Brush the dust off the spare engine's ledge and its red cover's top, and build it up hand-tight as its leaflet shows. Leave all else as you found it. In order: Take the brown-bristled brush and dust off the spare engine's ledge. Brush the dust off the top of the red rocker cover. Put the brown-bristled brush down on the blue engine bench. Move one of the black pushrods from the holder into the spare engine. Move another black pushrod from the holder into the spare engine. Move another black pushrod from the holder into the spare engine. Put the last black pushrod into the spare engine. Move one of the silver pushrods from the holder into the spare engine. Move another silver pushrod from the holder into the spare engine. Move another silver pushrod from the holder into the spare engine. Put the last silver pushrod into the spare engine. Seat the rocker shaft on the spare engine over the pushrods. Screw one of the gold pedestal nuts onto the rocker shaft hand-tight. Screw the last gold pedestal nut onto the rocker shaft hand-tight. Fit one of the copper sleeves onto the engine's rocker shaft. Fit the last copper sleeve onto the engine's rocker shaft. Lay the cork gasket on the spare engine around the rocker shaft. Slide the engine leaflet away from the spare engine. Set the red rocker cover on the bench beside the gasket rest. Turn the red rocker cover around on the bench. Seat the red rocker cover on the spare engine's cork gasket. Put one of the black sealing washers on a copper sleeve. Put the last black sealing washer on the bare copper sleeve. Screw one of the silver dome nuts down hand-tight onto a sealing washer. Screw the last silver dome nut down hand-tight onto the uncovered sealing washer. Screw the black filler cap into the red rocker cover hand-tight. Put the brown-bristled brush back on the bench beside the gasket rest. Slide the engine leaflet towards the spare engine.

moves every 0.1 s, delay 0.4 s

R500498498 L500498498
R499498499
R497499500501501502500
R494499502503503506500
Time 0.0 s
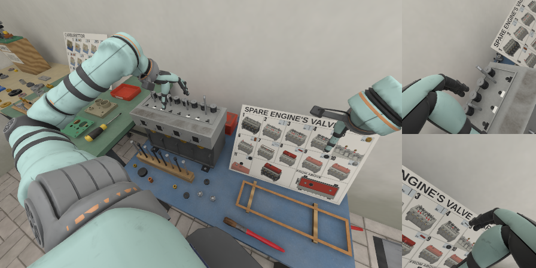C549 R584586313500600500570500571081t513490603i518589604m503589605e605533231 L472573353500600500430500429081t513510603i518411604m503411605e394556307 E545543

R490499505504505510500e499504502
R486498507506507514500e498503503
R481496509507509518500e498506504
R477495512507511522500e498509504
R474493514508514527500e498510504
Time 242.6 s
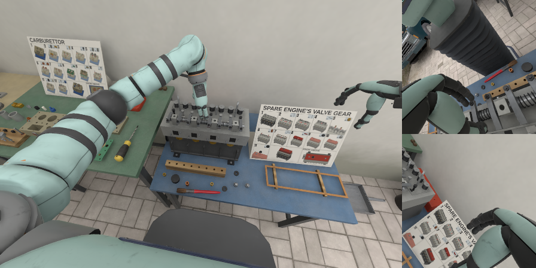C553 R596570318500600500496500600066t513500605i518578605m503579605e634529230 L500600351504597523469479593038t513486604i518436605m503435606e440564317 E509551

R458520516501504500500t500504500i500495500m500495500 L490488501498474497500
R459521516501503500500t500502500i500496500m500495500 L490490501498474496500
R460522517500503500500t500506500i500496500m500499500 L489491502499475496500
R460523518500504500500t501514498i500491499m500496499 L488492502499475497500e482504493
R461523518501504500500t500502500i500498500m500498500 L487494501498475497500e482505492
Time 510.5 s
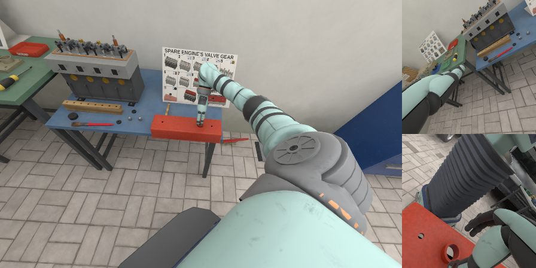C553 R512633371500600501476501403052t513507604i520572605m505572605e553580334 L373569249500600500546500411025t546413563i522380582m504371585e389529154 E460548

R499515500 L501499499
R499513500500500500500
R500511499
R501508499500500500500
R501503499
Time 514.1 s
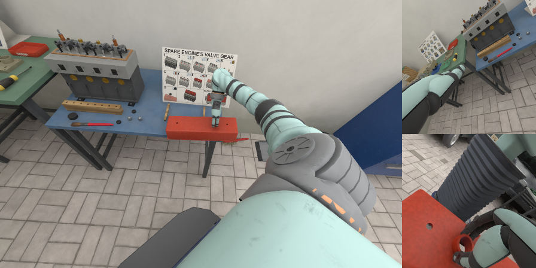C553 R532639370506600500476501403025t513521604i521557605m506559606e564581331 L373568249500600500546500411025t546413563i522380582m504371585e389529154 E460548

R537497496e515500493
R536496497e513500493
R536496497e513497494
R537496496e513496495
R537495496e512495496
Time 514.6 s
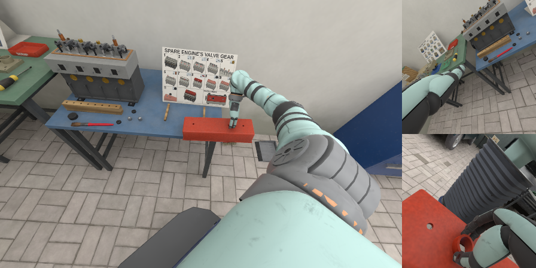C553 R553639370506600500476501403024t513521604i520557605m505558606e577578327 L373568249500600500546500411025t546413563i522380582m504371585e389529154 E460548

R537495496e510495498
R535496495e509496496
R527496489501504499500e516496492
R517495481501508499500e524496486
R506495474500511499500t502522493i498490497e527496479
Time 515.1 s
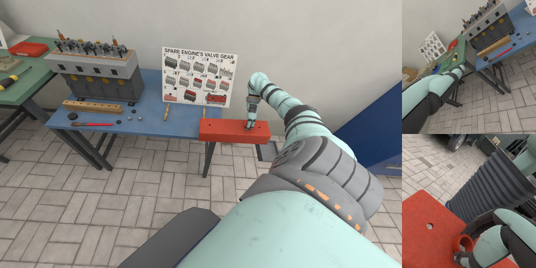C553 R574639368506600499476501403024t513521604i520557605m505558606e584577323 L373568249500600500546500411025t546413563i522380582m504371585e389529154 E460548

R498494470500514500500e529495475
R493495468500515500500e528494474
R490496468500515500500e525495473
R488495470500516501500e521497474
R487496470499516501500e518498475
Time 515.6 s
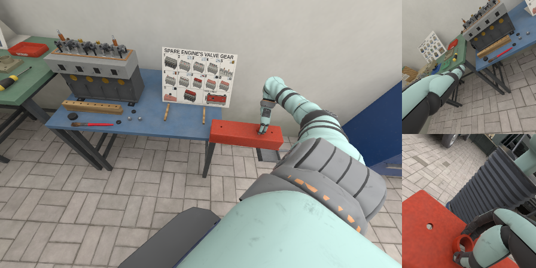C553 R586639361507600499466502406024t513521604i520557605m504558606e595576315 L373569249500600500546500411025t546413563i522380582m504371585e389529154 E460548

R485496470499515501500e516499475
R483496471500515501500e514501474
R481496472500516501500e512502474
R480496473500516501500e510503475
R479496475500515500500e508504476
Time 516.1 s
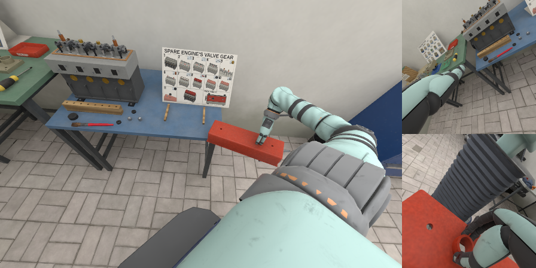C553 R581639345507600497440502420025t512520604i519557605m504558606e608574300 L373569250500600500546500411025t546413563i522380582m504371585e388529155 E460548

R479496476499515500500e506505477
R477496477499516501500e505505476
R475496479500516501500e503506478
R475495480500515501500e501507480
R474496481500515501500e500508481
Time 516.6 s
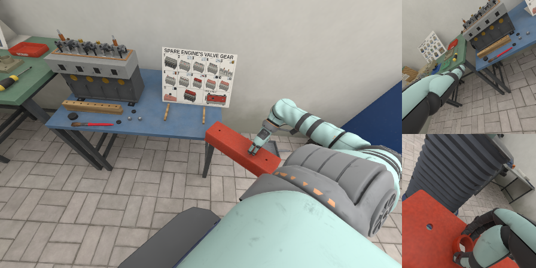C553 R571639331506600496420502440025t512520604i519557605m504558606e614575286 L373568250500600500546500411025t546413563i522380582m504371585e388529155 E460548

R473496484500515501500e499508484
R475496486500514501500e498508487
R484495491500508500500e498506492
Re499502498
hold
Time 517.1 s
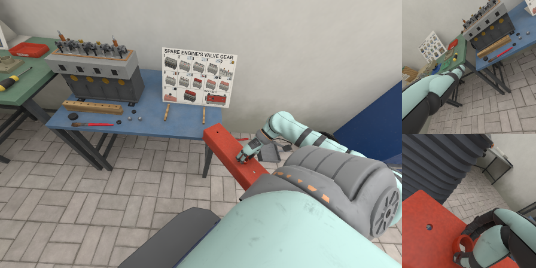C553 R557639320504600494406502467025t512520604i519557605m505558606e615580274 L373569250500600500546500411025t546413563i522380582m504371585e388529155 E460548

R501497499500500501500
hold
hold
R487496495501507500500
R474496491500514500500
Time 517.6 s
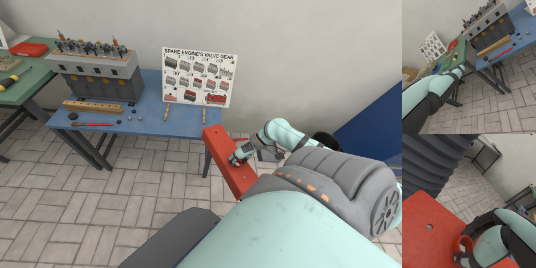C553 R550639316503600493402502479025t512520604i519557605m504558606e615582270 L373569250500600500546500411025t546413563i522380582m504371585e389529155 E460548

R470496490500515500500
R470496491500515500500
R470495494500515501500
R469495496501515501500
R469496497501515500500e482524496
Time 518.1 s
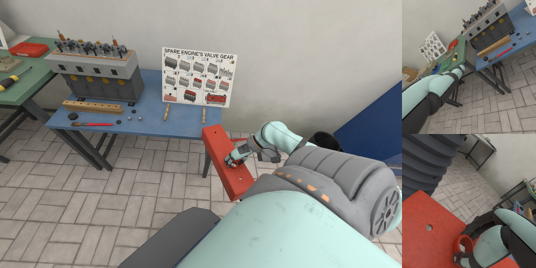C553 R544639314502600493401501490025t512520604i519556605m505558606e613585268 L373568250500600500546500411025t546413563i522380582m504371585e388529155 E460548

R470496499500515500500
R470495501500515501500
R470495503500515501500t504521493m501488495
R470496504500515500500
R470496506500515500500e465527499
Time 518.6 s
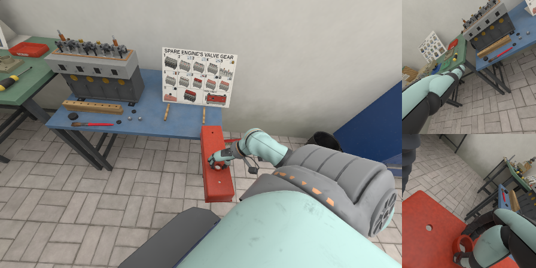C553 R527639312500600493402501518025t512520604i519556605m505558606e606595266 L373569250500600500546500411025t546413563i522380582m504371585e389529155 E460548

R471495508501515501500e463525498
R472495510501515500500
R473496512500515500500
R473496513500515501500
R474496514500515500500
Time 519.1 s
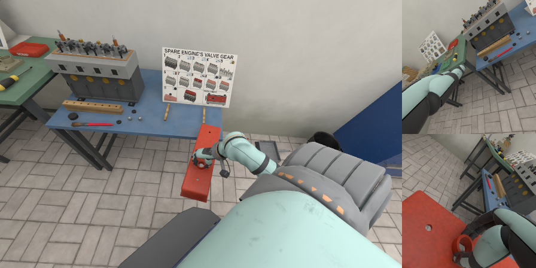C553 R510639314498600493411501546025t513520604i520556605m506558606e591610267 L373569250500600500546500411025t546413563i522380582m504371585e389529155 E460548

R476496516500515500500
R476496518501515500500e468507512
R477496519501515500500e473504518
R479496520500515500500e476502522
R481496522500515500500e480499527
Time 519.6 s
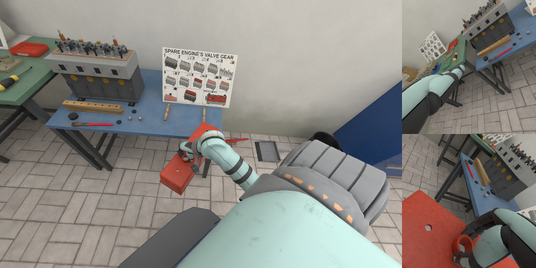C553 R494639321496600494428502570025t513520604i520556605m506558606e570620269 L373569250500600500546500411025t546413563i522380582m504371585e389529155 E460548

R482496524501515500500e480497526
R484496525501515501500e475497520
R485496525500515501500e477496521
R486495526500515500500e476494522
R488495527500515500500e476493520
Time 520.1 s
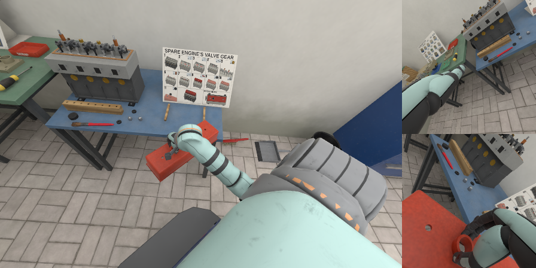C553 R481639333495600495451502587025t513520604i520556605m506558605e555621280 L373569250500600500546500411025t546413563i522380582m504371585e389529155 E460548

R490496528501515500500e480491522
R492496529501516500500e480490521
R493495529500515501500
R495495529500515501500e478488517
R497496529501515500500e481486520
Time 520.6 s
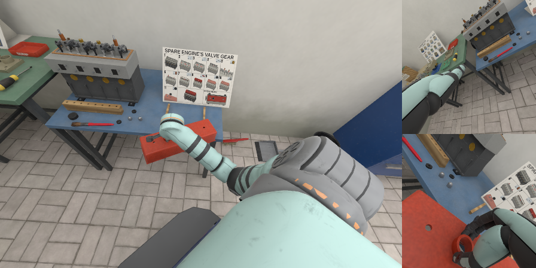C553 R472639348493600497479502598025t513520604i520556605m506558606e542618291 L373569249500600500546500411025t546413563i522380582m504371585e389529154 E460548

R498496529501515500500e483484521
R499498527500514500500e482485518
R499501519500510498500e484488513
R498503510500505496500e488491508
R498504504500502496500
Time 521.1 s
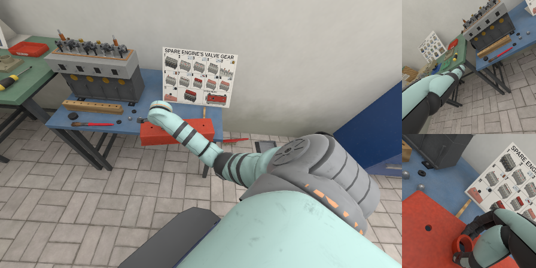C553 R468639364493600499508501600025t513520604i520556605m506558606e531612302 L373569249500600500546500411025t546413563i522380582m504371585e390529154 E460548

R498504501500500496500
R499501500
Rt504522493m499488495
hold
hold
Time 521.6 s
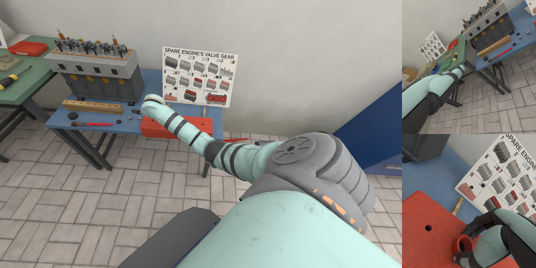C553 R466642373497600500524501597025t513520604i520556605m506558606e524606307 L374568249500600500546500411025t546413563i522380582m504371585e390529154 E460548

R501499499t502512498i499495499m500494498
Rt499500500i500500501m501500500
Rt500499500i500501500m500501500
Rt500498500i500501500m500501500
Ri500502499m500502499
Rt500497500i500503500m500502500
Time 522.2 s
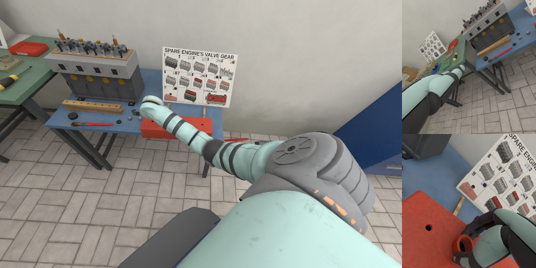C553 R466643374500600500523500597025t513520604i520556605m506558605e523606308 L374568249500600500546500411025t546413563i522380582m504371585e390529154 E460548

Rt500493500i500509500m500508500
Rt500490500i500511500m500510500
Rm499508500
hold
Rt500498500
hold
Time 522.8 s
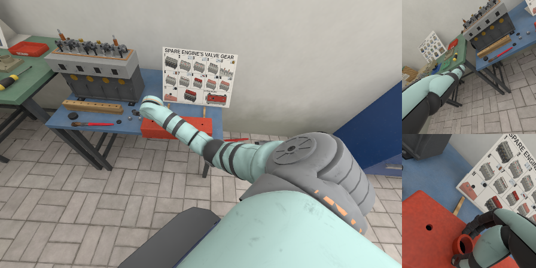C553 R466643374500600500523500597034t512516605i520562605m506563606e523606308 L373569249500600500546500411025t546413563i522380582m504371585e390529155 E460548

R502492500
R502480500
R501474499
R501474499
R501481500
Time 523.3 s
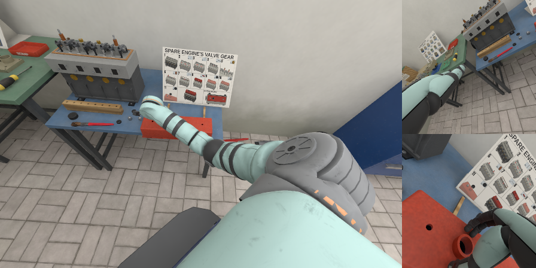C553 R466643374500600500523500597051t512507605i520570605m505571606e523606308 L373569249500600500546500411025t546413563i522380582m504371585e390529155 E460548

R501491500
hold
hold
hold
hold
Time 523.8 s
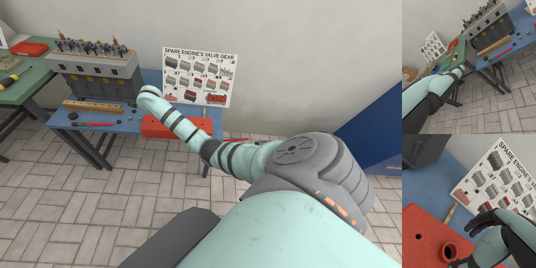C553 R466632374499600500523500597051t512507605i520570605m505571606e520605308 L373569249500600500546500411025t546413563i522380582m504371585e390529155 E460548

hold
R502498501
hold
R501499500
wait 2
Rt504503500i500503500
Rt526516499i501513499m500509501
Rt543536488i502534490m500528499
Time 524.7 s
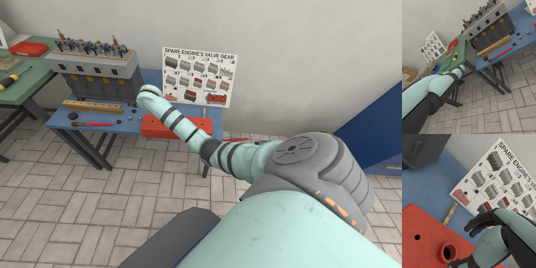C553 R466632374500600500523500597051t512507605i520570605m505571606e520605308 L373568249500600500546500411025t546413563i522380582m504371585e390529155 E460548

Rt542554473i502542481m499545490
Rt518562462i501532481m498546481
Rt493551465i500517487m499531481
Rt485530479i500507494m499515488
Rt488512493i500505494m500506495
Rt494504499m500503498
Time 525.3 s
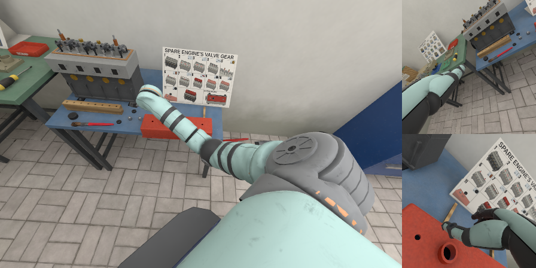C553 R466632374500600500523500597047t560547590i522607594m505605603e520605308 L373568249500600500546500411025t546413563i522380582m504371585e390529155 E460548

R501495500i500500499e495498494 L502495499
R501487500501500500500t498501500i500499500e483492481 L502488499e499495500
R501480499e476482473 L502480498e499490501
R502478498i501503496e475474473 L502478498e498487501
R501482498t501500500e477473477 L501482499e498488502
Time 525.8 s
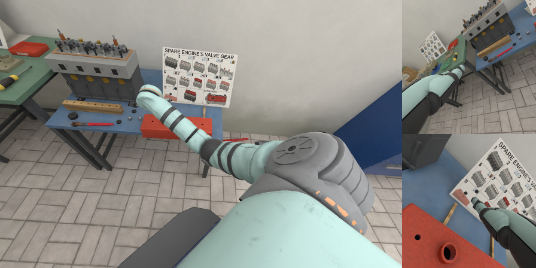C553 R466632374500600500523500597025t548587563i522619584m504629586e520605308 L374568249500600500546500411025t546413563i522380582m504371585e390529155 E460548

R501491499e479480481 L501489501e498493503
Ri500503496e483490486 L501496502
hold
R501500500500500500500
R502499500t499500500
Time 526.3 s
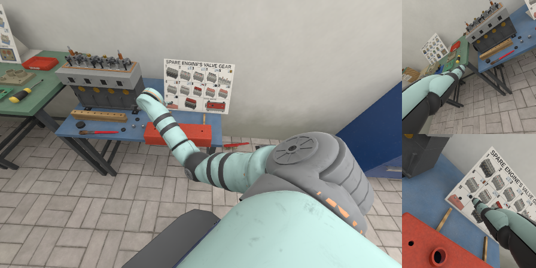C551 R463632378499600500523500597024t547587562i522618585m504629587e506606300 L371569252500600500547500412025t546413563i522380582m504371585e387533158 E460548

L502498499
L502498499 B500500499
B501502492
B503506480
B506509469
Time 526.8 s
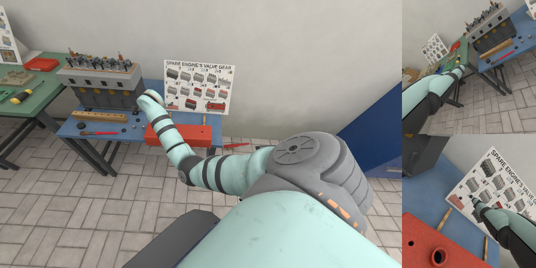C552 R463633377499600500523500597024t547587562i522618585m504629587e502604295 L371570253500600500547500411025t546413563i522380582m504371585e387532158 E460548

B508512458
B509514449
B510516441
B512518434
B513519429
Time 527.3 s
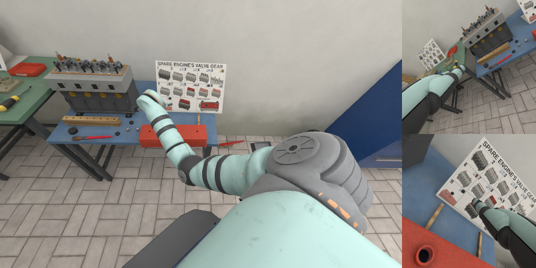C551 R462633378499600500523500597024t547587562i522618585m504629587e500603296 L370570253500600500547500412025t546413563i522380582m504371585e388533157 E460548

B514520426
Ri500499500 B514520424
Ri500502497 B514520425
B513520428
B513518431
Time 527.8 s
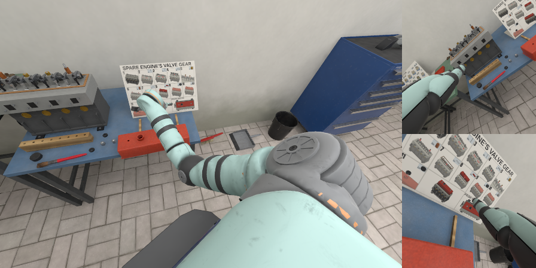C551 R463633378499600500523500597024t547587562i522618585m504629587e501604296 L370570253500600500547500411025t546413563i522380582m504371585e390533155 E460548

B512517437
B510515445
B508513454
B506510464
B504507474
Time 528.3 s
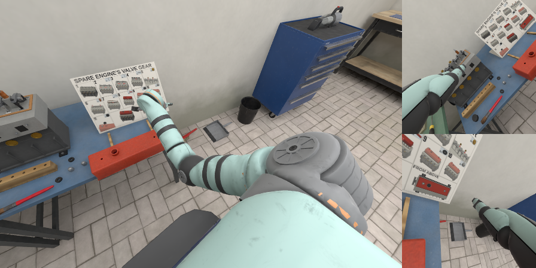C551 R463633378499600500523500597024t547587562i522618585m504629587e501604296 L371570253500600500547500412025t546413563i522380582m504371585e390533156 E460548

B502504486
hold
hold
hold
hold
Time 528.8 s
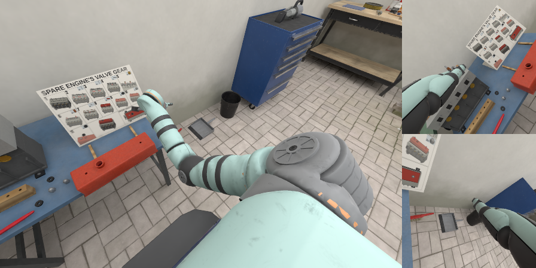C552 R463633377499600500523500597024t547587562i522618585m504629587e502604295 L371570253500600500547500411025t546413563i522380582m504371585e388532158 E460548

hold
E507500
Ri500499500 E529499
Ri501502497 E561497
E593496
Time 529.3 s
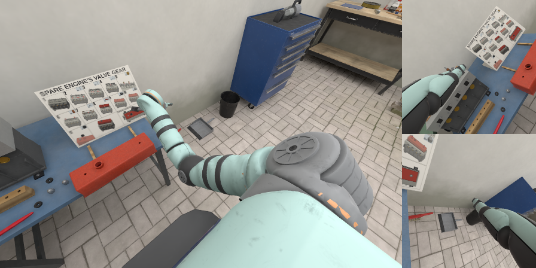C552 R463633378499600500523500597024t547587562i522618585m504629587e502604295 L370570253500600500547500411025t546413563i522380582m504371585e386533158 E460548

E613495
Ri500503496 E615495
E598496
E566497
hold
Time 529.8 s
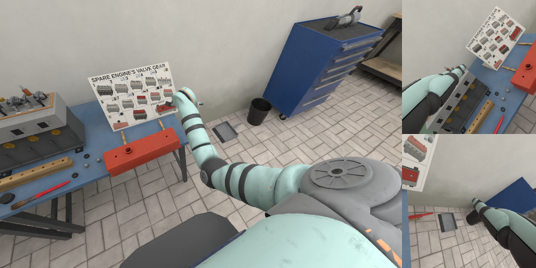C552 R506633382500600500549500587024t547587562i522617585m504629587e521604292 L383570288500600500520500402025t546413563i522380582m504371585e372533193 E476548

hold
hold
hold
hold
hold
